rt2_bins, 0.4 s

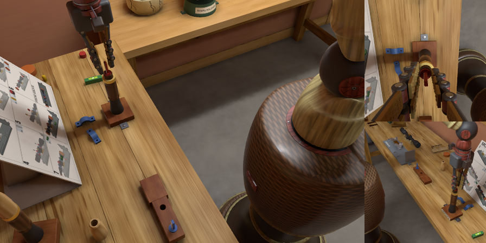R 515 -345 1068, -1 1 -100, -99 -15 1, 21. Camera 521 362 1632, -19 -60 -77, -95 32 -1

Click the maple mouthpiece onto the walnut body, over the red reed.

0 133 148 177 128 127 129 155
